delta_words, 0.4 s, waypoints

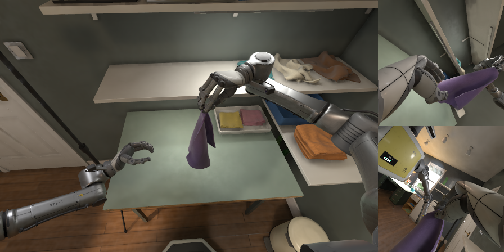R 51 347 367, -62 69 -38, -59 -72 -36, 0, tips 17 39 136, 25 54 136, 7 55 137, -11 51 131. L -166 581 346, 100 -6 -7, -7 2 -100, 33, tips 15 -26 134, 25 -75 136, 7 -75 135, -11 -76 131. Base. Camera 1623, 0 76 65, 100 0 0

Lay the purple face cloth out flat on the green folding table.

R left 1 near 3 tipaway 2 ccw 11 tipright 2t502518495i498491497m499494497r500500500 L right 8 down 4 near 5 tipnear 1 cw 1 tipright 4 open 1t500500500m500500500r500500500 B500500500
